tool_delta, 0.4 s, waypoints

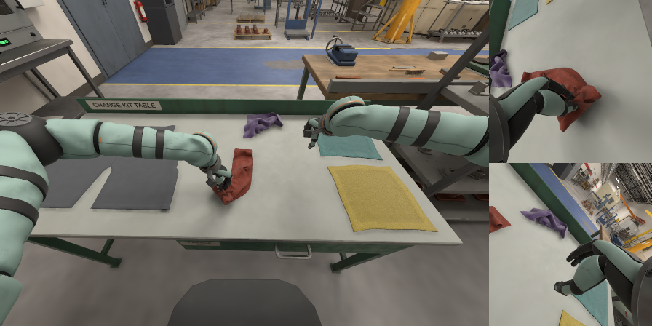R 225 383 436, 0 100 9, 0 -9 100, 44, tips 12 11 104, 18 68 105, 3 68 105. L -88 488 301, -29 92 -25, -72 -38 -58, 0, tips 14 -43 103, 18 -54 105, 3 -48 104. Base. Head 0 42. Camera 750, 0 76 65, 100 0 0

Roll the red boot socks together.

R500500500500500500499t500500500i500500500m500498500 L500478490471502495500t504470478i498524489m501509495 B500500500 E499500
